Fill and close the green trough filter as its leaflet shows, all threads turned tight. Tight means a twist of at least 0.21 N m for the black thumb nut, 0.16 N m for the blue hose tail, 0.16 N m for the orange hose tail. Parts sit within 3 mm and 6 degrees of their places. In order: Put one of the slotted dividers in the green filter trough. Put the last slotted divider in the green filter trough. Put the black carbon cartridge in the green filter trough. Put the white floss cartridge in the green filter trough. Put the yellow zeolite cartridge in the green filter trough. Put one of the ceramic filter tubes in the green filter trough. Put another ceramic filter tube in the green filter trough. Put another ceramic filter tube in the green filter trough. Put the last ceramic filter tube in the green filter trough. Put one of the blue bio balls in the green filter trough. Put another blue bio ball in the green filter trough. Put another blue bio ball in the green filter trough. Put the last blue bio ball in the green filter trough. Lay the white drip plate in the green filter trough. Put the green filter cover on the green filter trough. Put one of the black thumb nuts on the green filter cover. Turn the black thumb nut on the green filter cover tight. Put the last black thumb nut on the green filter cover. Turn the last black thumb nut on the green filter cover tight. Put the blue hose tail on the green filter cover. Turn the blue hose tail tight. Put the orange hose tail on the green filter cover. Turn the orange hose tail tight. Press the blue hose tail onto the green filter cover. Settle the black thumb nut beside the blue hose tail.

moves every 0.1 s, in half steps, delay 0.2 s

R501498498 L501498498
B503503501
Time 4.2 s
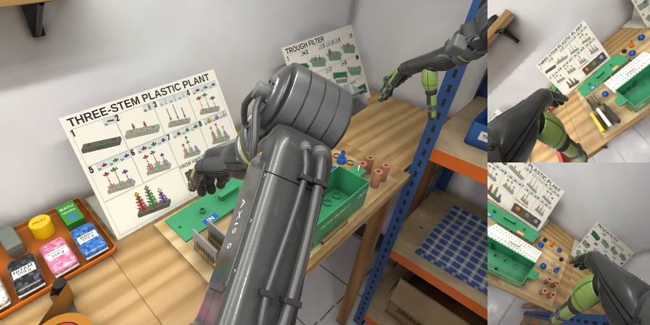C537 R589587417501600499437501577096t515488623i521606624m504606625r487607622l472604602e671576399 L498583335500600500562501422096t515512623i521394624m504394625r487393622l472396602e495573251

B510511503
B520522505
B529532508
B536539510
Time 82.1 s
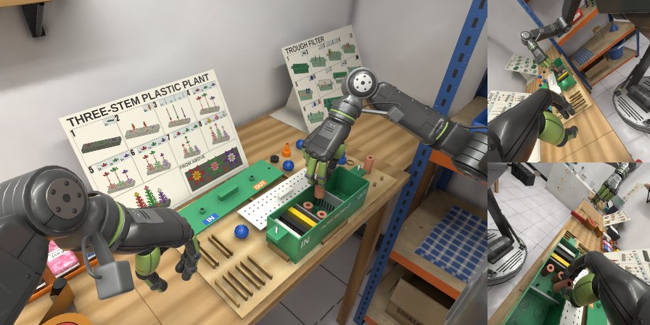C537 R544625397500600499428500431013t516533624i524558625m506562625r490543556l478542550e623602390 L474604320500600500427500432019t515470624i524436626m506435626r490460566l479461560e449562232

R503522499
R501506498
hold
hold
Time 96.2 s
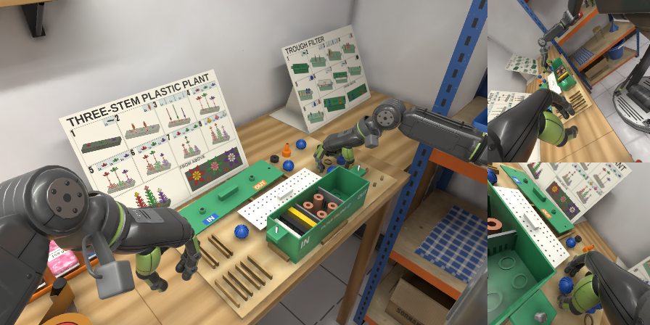C537 R561647436500600499410501544041t515518624i524575625m507575626r490540566l478539559e643602382 L474604320500600500427500432019t515470624i524436626m506435626r490460566l479461560e449562232

Rt500503500i500495500m500494500
Rt500503500i500495500m500494500
Rt500499500i500495500m500499499
Ri500495500
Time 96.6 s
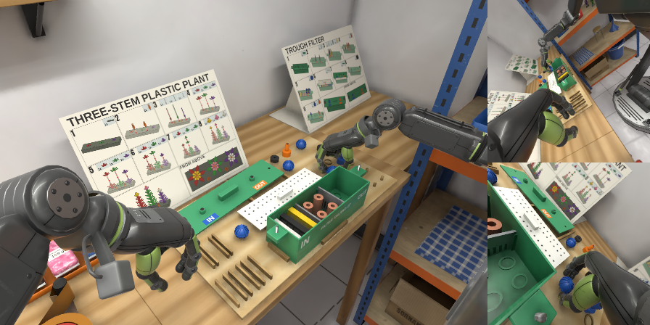C537 R561647436500600499410501544031t515522624i524568625m507568626r490540566l478539559e643602382 L474604320500600500427500432019t515470624i524436626m506435626r490460566l479461560e449562232

Ri500495500
Rt500506499i500500499m499497499
Rt501509498i499500499m499495499r500500497l501501498
Rt501507499m500497500
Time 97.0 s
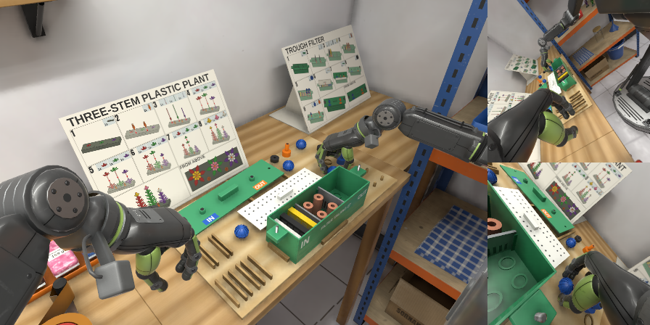C537 R561647436500600499410501544031t515520624i524564626m507568625r490540566l478539559e643602382 L474604320500600500427500432019t515470624i524436626m506435626r490460566l479461560e449562232

R501494498r500500497l501500497
R501470498i500497499m500496499r500500497l500500498
R500440496t500506500l500500498
R502414480499494490500i500497500r500501498l500501498
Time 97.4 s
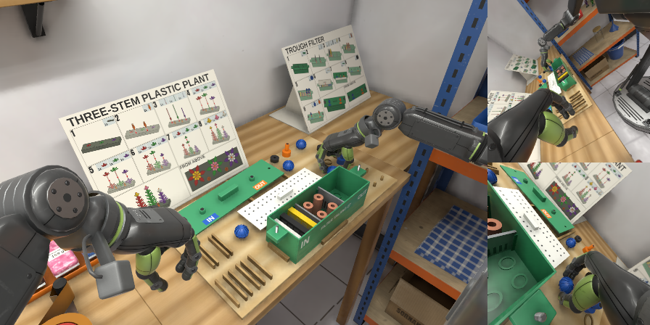C537 R561646435500600498410501544029t516523624i523566625m506567625r490540563l479539557e643602382 L474604320500600500427500432019t515470624i524436626m506435626r490460566l479461560e449562232

R503402461496484478500t500507499r500501498l500501498
R502412433498470462500t500508499m500496499r500501498l500501498
R505432407498460449500t500509498i499497499r500501498l500501498
R508456393502454442500m500495498r500501498l500501498
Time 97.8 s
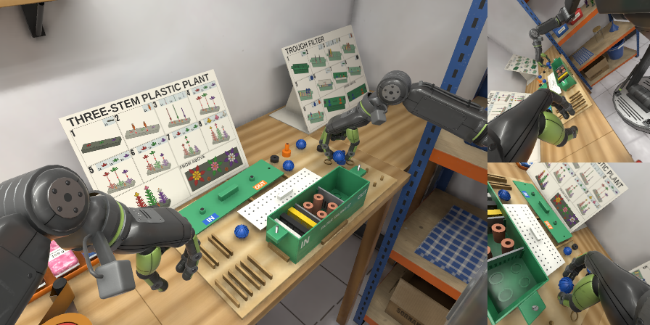C537 R562629430511599498408511537029t515523625i524566625m506567625r490541560l478540554e643596386 L474604320500600500427500432019t515470624i524436626m506435626r490460566l479461560e449562232

R509478396504454443500r500501498l500501498
R508510422505464457500i500496499r500501498e461494518
R504534454503478474500e483498507
R504528480
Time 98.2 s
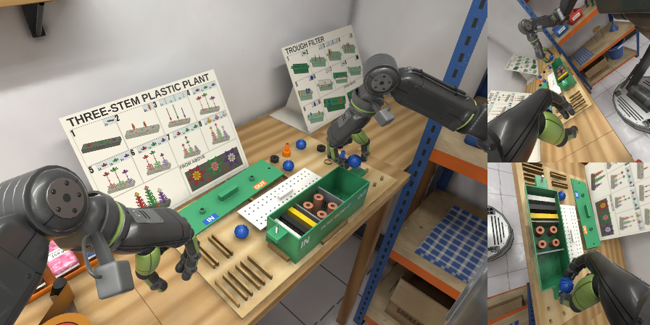C537 R564621410548587510412547508028t515523624i523566625m506566625r490542557l478542552e633591393 L474604320500600500427500432019t515470624i524436626m506435626r490460566l479461560e449562232

hold
hold
hold
R497510496495496502500
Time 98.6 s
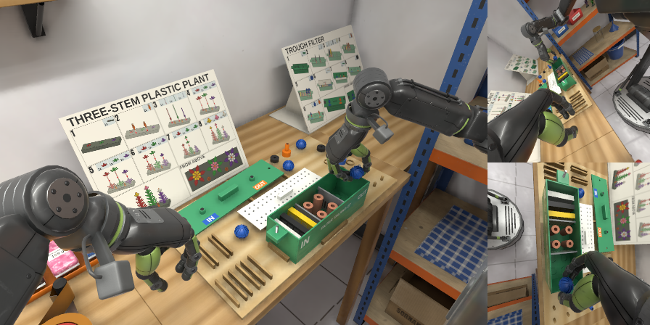C537 R565625406553583514415553503028t515523624i524565625m506566625r490542557l478542551e632591393 L474604320500600500427500432019t515470624i524436626m506435626r490460566l479461560e449562232

R496524495489494503500
R497538496489496503500
R499542497
R501540498
